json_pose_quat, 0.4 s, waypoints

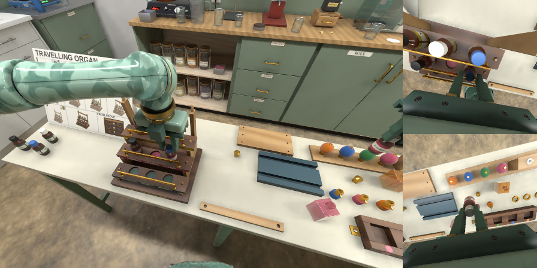R 427 -491 205, 0 0 -100, -23 -97 0, 19. L 435 90 157, 1 0 -100, -23 -97 -1, 28. Base. Head 0 50. Camera 173 -1 518, 64 0 -77, 0 -100 0
{"right": {"position": [0.427, -0.491, 0.205], "rotation": [0.001, 0.993, -0.117, 0.000], "gripper": 0.019}, "left": {"position": [0.435, 0.090, 0.157], "rotation": [0.003, -0.993, 0.114, -0.003], "gripper": 0.028}, "base": [0.000, 0.000, 0.000], "head": [0.000, 0.871]}

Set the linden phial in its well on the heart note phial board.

{"right": {"position": [0.424, -0.406, 0.196], "rotation": [-0.002, 0.993, -0.117, -0.001], "gripper": 0.000}, "left": {"position": [0.426, 0.152, 0.174], "rotation": [0.002, -0.993, 0.114, 0.000], "gripper": 0.041}}
